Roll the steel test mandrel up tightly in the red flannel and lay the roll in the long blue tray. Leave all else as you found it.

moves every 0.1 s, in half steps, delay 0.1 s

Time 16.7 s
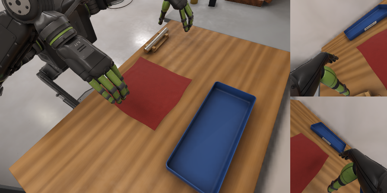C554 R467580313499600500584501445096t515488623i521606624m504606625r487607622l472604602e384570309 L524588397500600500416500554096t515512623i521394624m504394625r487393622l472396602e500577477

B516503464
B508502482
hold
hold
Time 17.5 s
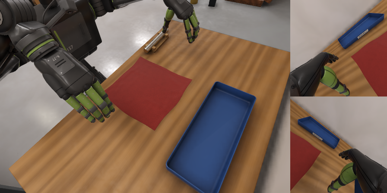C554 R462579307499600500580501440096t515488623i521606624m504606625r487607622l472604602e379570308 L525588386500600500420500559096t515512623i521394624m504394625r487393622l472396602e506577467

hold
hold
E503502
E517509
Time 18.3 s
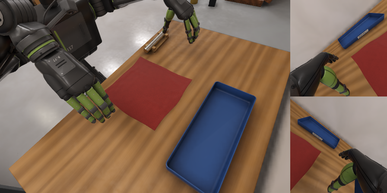C554 R462579307499600500580501440096t515488623i521606624m504606625r487607622l472604602e379570308 L525588386500600500420500559096t515512623i521394624m504394625r487393622l472396602e507577467

hold
hold
hold
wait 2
L489506519500502500500t500494501i500506501m500507500r500507500l500505503
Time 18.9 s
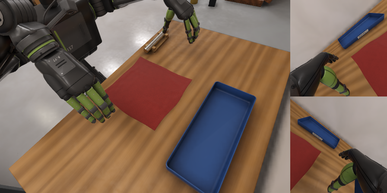C554 R462579307499600500580501440096t515488623i521606624m504606625r487607622l472604602e379570308 L525588386500600500420500559096t515512623i521394624m504394625r487393622l472396602e507577467

L478514540500504500500t500489501i500512501m500512500r500512500l500509505
L470520560500508500500t500487501i500514501m500512500r500512500
L463524571500510500500t500487500i500512500m500512500r500512500l501510504
L460526578501510502500t500488500i500511500m500512500r500512500l501510503
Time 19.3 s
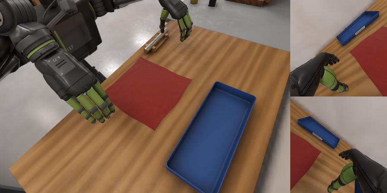C554 R462579307499600500580501440096t515488623i521606624m504606625r487607622l472604602e379570308 L519592397501600499423501564075t515498624i521409626m504407625r488407622l472405607e507582480

L459528581501510502500t500488500i500511500m500512500r500512500l500509502
L460526578501510502500t500487500i500511500m500512500r500512500l500513501
L461524573501508502500t500495500i500502500m500501500r500506500l500506500
L466520562501508502500t501481497i500509499m500504499r500505500l500505500
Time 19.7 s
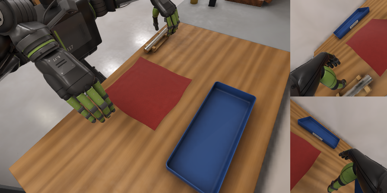C554 R462579307499600500580501440096t515488623i521606624m504606625r487607622l472604602e379570308 L510598414500600500427500569049t515485624i521421626m504420625r488421622l473420609e503587497

L470516553501508502500t500498500i500504500m500504500r500503500l500503500
L476514544t500499500m500505500r500503500
L479512535500504500500t500499500i500503500m500501500
L489506519t500502500i500499500m500501500
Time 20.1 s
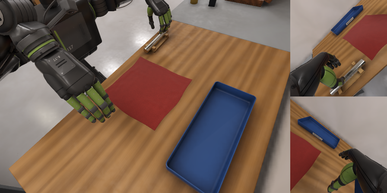C554 R462579307499600500580501440096t515488623i521606624m504606625r487607622l472604602e379570308 L505602424500600500430500572040t515480624i521426625m504424625r488424622l472423609e498588509

Li500499500m500501500
hold
L497498499
L497500499
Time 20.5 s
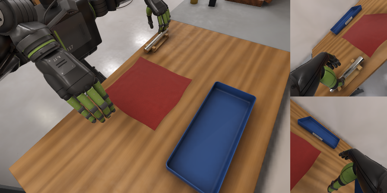C554 R462579307499600500580501440096t515488623i521606624m504606625r487607622l472604602e379570308 L505602425500600500431500572041t515481624i521425625m504425625r488424622l472423609e497589510

L498518501
L498540501
L498552501
L498554501e486510523
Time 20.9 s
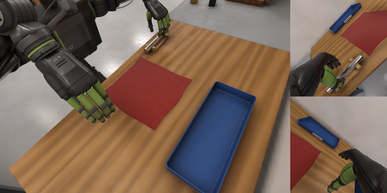C554 R462579307499600500580501440096t515488623i521606624m504606625r487607622l472604602e379570308 L505610425500600500431500572041t515481624i521425625m504425625r488424622l472423609e495591513

L498548501e488506522
L498540501
L496530500
L497522502501500502500
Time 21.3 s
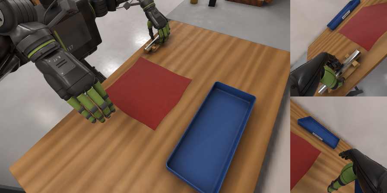C554 R462579307499600500580501440096t515488623i521606624m504606625r487607622l472604602e379570308 L505617424502600499431502572040t515481624i521426625m504425625r488424622l472423609e493592516

L497522502
Lt500501501
hold
Lt500502501i501498501m500500501
Lt500497501i501504501m500504501r500505500l500504500
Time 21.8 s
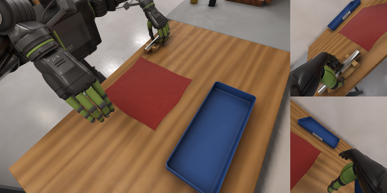C554 R462579307499600500580501440096t515488623i521606624m504606625r487607622l472604602e379570308 L505617424501600499430502572040t515480624i521426625m504425625r488424622l472423609e493592516

L497510502
L497500502t500496500i500505500m500505500r500505500l500504500
L497500502t500494500i500507500m500506500r500505500l500504500
Lt500494500i500508500m500506500r500505500l500505500
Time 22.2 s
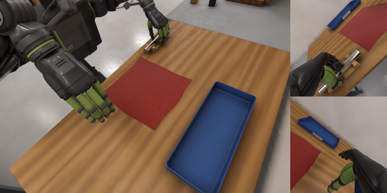C554 R462579307499600500580501440096t515488623i521606624m504606625r487607622l472604602e379570308 L505617424500600500430501572034t515478625i521428626m504429626r488429622l472427609e494592515

L497500502i500507500m500505500r500505500l500505500
Lt500495500i500508499m500506500r500505500l500505500
Lt500495500i500509499m500506500r500505500l500506500
Lt500497500i500504499m500506500r500505500l500506500
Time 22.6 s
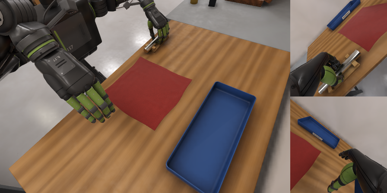C554 R462579307499600500580501440096t515488623i521606624m504606625r487607622l472604602e379570308 L505617424500600500431500572023t515472625i521433626m504436626r488436622l472433609e494592515

Lt501492498i500507498m500502499r500506500l500506500
Lt502476491i499515495m500505497
Lt504462482i499522492m500509495
Lt505460480i499525491m501511495r501506497
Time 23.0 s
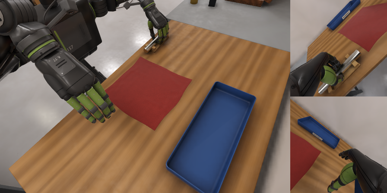C554 R462579307499600500580501440096t515488623i521606624m504606625r487607622l472604602e379570308 L505617424500600500431500572019t515470624i521434626m504437626r487440622l472440610e494592515

Li499526490m501513494r501508497l500501500
L497496502t504462481
R488502503 L496478500r500507497
R474504507 L494454502
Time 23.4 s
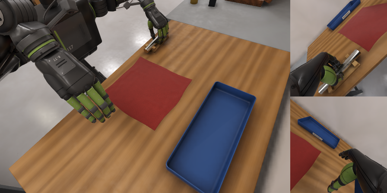C554 R462579307499600500580501440096t515488623i521606624m504606625r487607622l472604602e379571307 L505617425500600500431500572018t517468624i521434626m504437625r488441622l472441609e494592515

R463506509 L481428500
R456508509 L466414495
R450510511 L463426469499502498500
R445510511 L469450437
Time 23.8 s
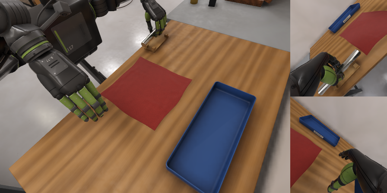C554 R455581309499600500580501440096t515488623i521606624m504606625r487607622l472604602e371573306 L501603424500600500431500572017t518469624i521435626m504438625r487442621l472441609e499588507

R445512511500500500500 L481480415502502499500t501462480m500511495r501505498
R445512511 L492498406502502499500e533484400
R447512513 L495506403500502500500
R449510513500500500500 L496506405
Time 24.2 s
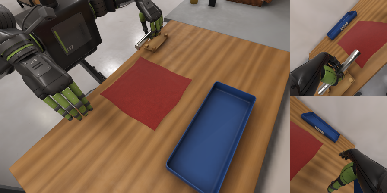C554 R443584312500600500580500440096t515488623i521606624m504606625r487607622l472604602e361576304 L497601405500600501432499573017t518468624i521435626m504438625r487442621l472441609e506585485

R456508514 L498506411497502499500t500462481
R462506510 L498504418
R464506511500500500500 L497504428499502498500
R469504511 L498502437
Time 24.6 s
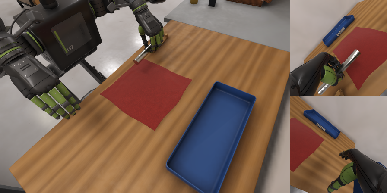C554 R434586314500600500580500440096t515488623i521606624m504606625r487607622l472604602e353578305 L497604386500600500433500574017t517468624i521435626m504438625r487441621l472441609e508585468

R473504510 L499500451
R477502508 L500498462
R487500506 L500496481498502501500t499462481
hold
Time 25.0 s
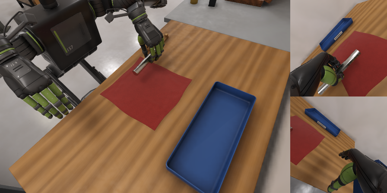C554 R429588315500600500580500440096t515488623i521606624m504606625r487607622l472604602e349579305 L497605375500600501433500575017t517468624i521435626m504438625r487441621l472441609e507585460

L499492503
L499492503499500498500
hold
hold
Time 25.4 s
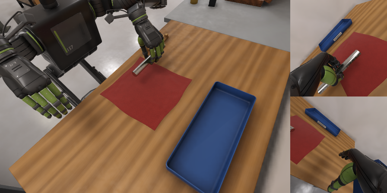C554 R429588315500600500580500440096t515488623i521606624m504606625r487607622l472604602e349579305 L497605375500600500434500575017t516469624i521435626m504438625r487441621l472441609e507585460

hold
R498496504 L499492506
R496494505 L497490507
Lt498462481m501512495
hold
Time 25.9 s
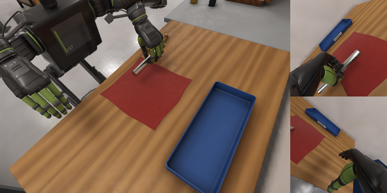C554 R428587316500600500580500440096t515488623i521606624m504606625r487607622l472604602e349579305 L497605375500600500434500575017t516469624i521435626m504438625r487441621l472441609e507585460

R499498503
hold
L493496493500498500500
L479502475500496500500
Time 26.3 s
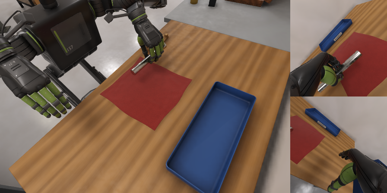C554 R429587316500600500580500440096t515488623i521606624m504606625r487607622l472604602e349579305 L497605375500600500434500575017t514469624i521435626m504438625r487440622l472441609e507585459

L465506456500496500500
L454510444500494500500r501508497e485490436
L453516442499494498500
L460522449499494498500
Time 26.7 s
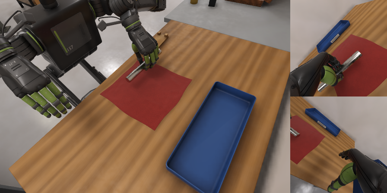C554 R429587316500600500580500440096t515488623i521606624m504606625r487607622l472604602e349579305 L489608365500600500431500572017t514469624i521435626m504438625r487439622l472441609e504584446

L472530468
L488536489
L497532499
L499522503
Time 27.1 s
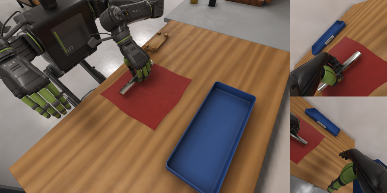C554 R428587315500600500580500440096t515488623i521606624m504606625r487607622l472604602e350579305 L484616358500600500429500571017t514469624i521435626m504438625r487439622l472441609e502588441

L498510504
L498500504
hold
hold
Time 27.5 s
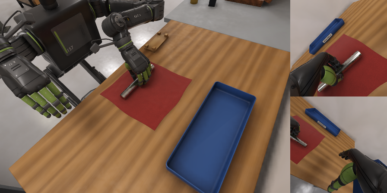C554 R428587316500600500580500440096t515488623i521606624m504606625r487607622l472604602e349579305 L484619358500600500429500571017t514469624i521435626m504438625r487439622l472441609e502589442

L499496503t506460481i499526490m501513495r501506498l500502500
L499494503t504472489i499517494m500507497r501500499l500497500
L499492503t501495498i500500499m500494499r500495499l500487501
Lt499513500i499488499m500486499r500483500l500481500
Lt499516500i500487499m500485499r500484500
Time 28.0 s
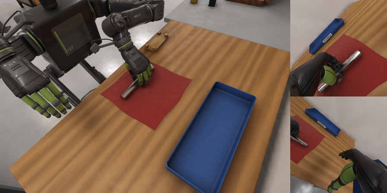C554 R428587316500600500580500440096t515488623i521606624m504606625r487607622l472604602e349579305 L484619358500600500429500571023t516470624i521431626m504432625r487433621l472430610e502589442

L499490503t499519500i500488499m500489500r500487500l501490499
L500474504t500508500i500495500m500496500r500496500
L499454503t500502500i500499500
L499444503t500498500i500502500
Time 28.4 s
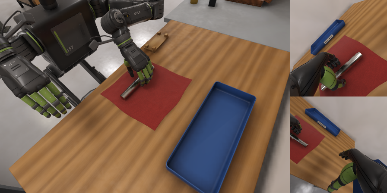C554 R428587316500600500580500440096t515488623i521606624m504606625r487607622l472604602e349579305 L484613358500600500429500571049t515486624i521421625m504422625r487422622l473420609e502586441

L499446503e496464498
L499466503e496472498
L499488503e499492498
hold
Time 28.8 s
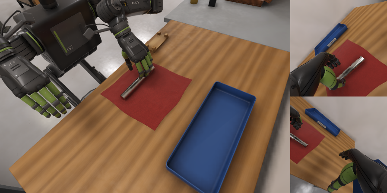C554 R428587316500600500580500440096t515488623i521606624m504606625r487607622l472604602e349579305 L484606359500600500430500571047t515484624i521422625m504422625r487422622l473420609e501581441

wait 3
Rm500499500
Ri498500500m500485500r500492501l500499501
Ri496500500m500453485r500462496l502480507
Ri495500500m501444465r502437471l505448498
